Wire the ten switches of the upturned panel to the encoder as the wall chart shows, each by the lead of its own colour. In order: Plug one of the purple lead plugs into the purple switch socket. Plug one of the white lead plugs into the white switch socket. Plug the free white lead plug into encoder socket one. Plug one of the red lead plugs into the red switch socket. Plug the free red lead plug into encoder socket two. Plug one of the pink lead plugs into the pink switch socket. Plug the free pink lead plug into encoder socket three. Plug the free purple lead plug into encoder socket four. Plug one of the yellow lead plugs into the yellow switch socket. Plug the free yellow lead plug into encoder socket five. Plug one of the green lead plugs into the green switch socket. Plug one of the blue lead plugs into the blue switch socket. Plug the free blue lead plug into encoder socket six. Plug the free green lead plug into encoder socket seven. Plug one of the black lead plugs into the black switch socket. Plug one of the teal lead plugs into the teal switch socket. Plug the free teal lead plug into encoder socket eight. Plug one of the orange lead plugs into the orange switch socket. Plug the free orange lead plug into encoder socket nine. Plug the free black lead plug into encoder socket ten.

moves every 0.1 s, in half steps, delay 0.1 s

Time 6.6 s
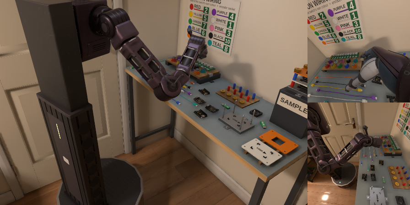C532 R554607537467561572593508535060t513489603i513588604m506536563r492534556l482532551e513608449

R550552371475532494500e459492430
R541540377476528493500
R535532381476526493500
R531522387476522493500
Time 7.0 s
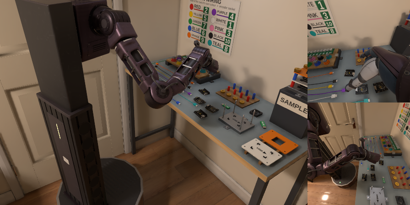C532 R565617511485573566599508513060t513489603i513588604m506536563r492534556l482532551e504607435

R524514400477520494500e475478453
R519510411479516492500e478476458
R514506422480514493500e481478465
R511502432485512494500e484480471
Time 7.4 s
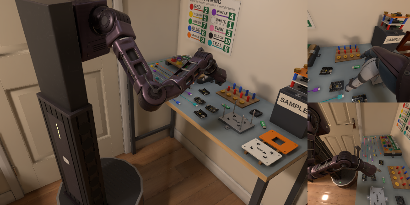C532 R571621490497583556600504499060t513489603i513588604m506536563r492534556l482532551e498603425

R509498445486510495500
R507498459488508496500
R504498471491506499500
R503498482494502498500
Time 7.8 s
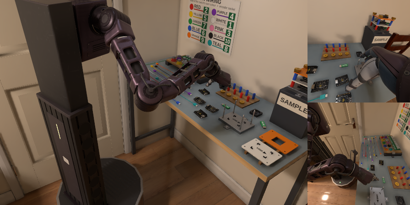C532 R573621479503588548600501492060t513489603i513588604m506536563r492534556l482532551e495600420

hold
hold
R499500502
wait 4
R498498503
R497498505
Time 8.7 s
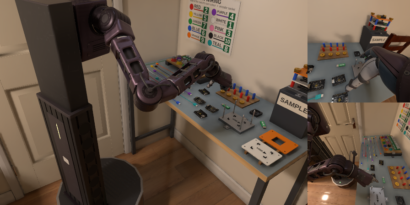C532 R573621477504588547600500492060t513489603i513588604m506536563r492534556l482532551e495599419

hold
hold
hold
B501500502
B503500512
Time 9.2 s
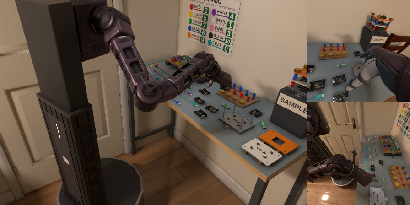C532 R573620477504588547600500492060t513489603i513588604m506536563r492534556l482532551e495599419

B507501527
B512501544
B516502558
B518502567
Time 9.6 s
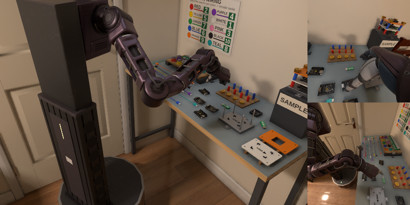C532 R575620494500588547600500501060t513489603i513588604m506536563r492534556l482532551e501599427

B518503570
R497498500 B518502569
B516502561
B514501550
